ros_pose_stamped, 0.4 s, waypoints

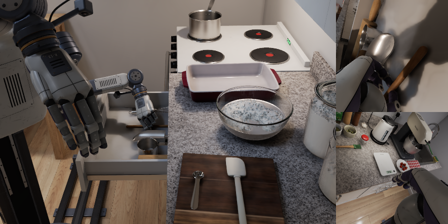R 625 -11 550, 0 0 -100, 100 0 0, 96, tips 15 -12 123, 21 106 124, 4 106 125, -13 107 122, -28 104 102. L 91 548 0, 31 30 -90, -73 68 -2, 2, tips 18 -34 106, 18 -57 108, 7 -44 65, -10 -42 58, -21 -41 52. Base. Camera 1110 -230 908, -64 55 -54, 66 75 -2
right_pose: {position: {x: 0.6248, y: -0.0114, z: 0.5495}, orientation: {x: -0.707, y: -0.707, z: 0.000, w: 0.000}}
right_gripper: {position: 0.0960}
right_thumb: {thumb_x: 0.0149, thumb_y: -0.0120, thumb_z: 0.1231}
right_index: {index_x: 0.0211, index_y: 0.1056, index_z: 0.1242}
right_middle: {middle_x: 0.0039, middle_y: 0.1063, middle_z: 0.1253}
right_ring: {ring_x: -0.0125, ring_y: 0.1067, ring_z: 0.1216}
right_little: {little_x: -0.0281, little_y: 0.1044, little_z: 0.1022}
left_pose: {position: {x: 0.0911, y: 0.5476, z: -0.0003}, orientation: {x: -0.390, y: 0.894, z: 0.079, w: 0.209}}
left_gripper: {position: 0.0018}
left_thumb: {thumb_x: 0.0177, thumb_y: -0.0340, thumb_z: 0.1063}
left_index: {index_x: 0.0184, index_y: -0.0574, index_z: 0.1078}
left_middle: {middle_x: 0.0066, middle_y: -0.0443, middle_z: 0.0651}
left_ring: {ring_x: -0.0101, ring_y: -0.0419, ring_z: 0.0579}
left_little: {little_x: -0.0213, little_y: -0.0412, little_z: 0.0523}
base: {forward: 0.0000, left: 0.0000, turn_left: 0.000}

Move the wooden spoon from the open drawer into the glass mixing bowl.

right_pose: {position: {x: 0.6248, y: -0.0114, z: 0.5494}, orientation: {x: -0.707, y: -0.707, z: 0.000, w: 0.000}}
left_pose: {position: {x: 0.0853, y: 0.5420, z: -0.0003}, orientation: {x: -0.391, y: 0.893, z: 0.077, w: 0.209}}
left_gripper: {position: 0.0024}
left_thumb: {thumb_x: 0.0177, thumb_y: -0.0331, thumb_z: 0.1061}
left_index: {index_x: 0.0184, index_y: -0.0584, index_z: 0.1078}
left_middle: {middle_x: 0.0066, middle_y: -0.0444, middle_z: 0.0651}
left_ring: {ring_x: -0.0103, ring_y: -0.0419, ring_z: 0.0583}
left_little: {little_x: -0.0213, little_y: -0.0416, little_z: 0.0520}
base: {forward: 0.0001, left: -0.0001, turn_left: 0.000}
